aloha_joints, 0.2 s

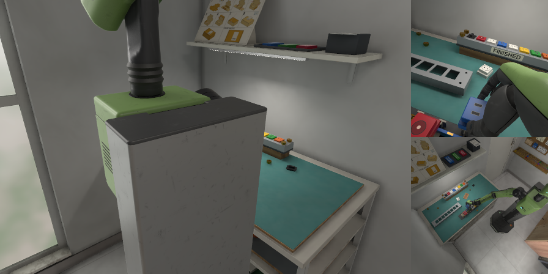R joints 17 38 90 -82 89, 553 -505 926, 39 -2 -92, 8 -100 6, 24, tips 16 20 124, 15 73 125, 6 45 63, -11 43 56. Torso joints 736. Base. Camera -418 207 1483, 74 -55 -40, -59 -81 1
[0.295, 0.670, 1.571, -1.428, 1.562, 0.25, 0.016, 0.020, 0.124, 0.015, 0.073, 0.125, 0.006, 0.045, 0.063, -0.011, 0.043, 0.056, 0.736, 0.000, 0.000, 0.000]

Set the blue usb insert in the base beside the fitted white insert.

[0.180, 0.667, 1.723, -1.422, 1.690, 0.09, 0.017, 0.043, 0.119, 0.018, 0.048, 0.118, 0.006, 0.044, 0.064, -0.010, 0.043, 0.056, 0.736, 0.000, 0.000, 0.000]
